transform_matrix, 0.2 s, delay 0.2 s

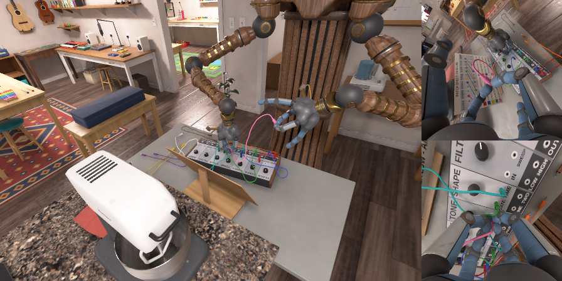R 533 -209 94, -4 -1 -100, -95 32 3, 4, tips 0 -11 177, 14 -1 179, -1 12 178, -10 0 178. L 570 55 361, 12 -81 -57, -99 -14 0, 3, tips 0 11 163, 116 0 177, 0 -11 164, -116 0 177. Base. Camera 1343 325 879, -62 -51 -59, -58 81 -9
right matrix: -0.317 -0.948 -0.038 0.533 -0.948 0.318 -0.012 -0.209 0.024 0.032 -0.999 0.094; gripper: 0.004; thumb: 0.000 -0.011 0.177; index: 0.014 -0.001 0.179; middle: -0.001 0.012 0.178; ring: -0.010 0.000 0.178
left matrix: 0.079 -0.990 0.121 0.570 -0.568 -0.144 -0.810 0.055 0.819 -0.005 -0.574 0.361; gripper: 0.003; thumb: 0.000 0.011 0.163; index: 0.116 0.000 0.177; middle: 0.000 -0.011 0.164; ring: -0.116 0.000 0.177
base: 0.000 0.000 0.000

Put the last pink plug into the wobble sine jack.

right matrix: -0.318 -0.947 -0.038 0.532 -0.948 0.319 -0.012 -0.209 0.023 0.032 -0.999 0.083; gripper: 0.000; thumb: 0.000 0.023 0.149; index: -0.038 0.000 0.129; middle: 0.000 -0.038 0.129; ring: 0.039 0.000 0.129
left gripper: 0.000; thumb: 0.000 -0.008 0.145; middle: 0.000 0.019 0.135
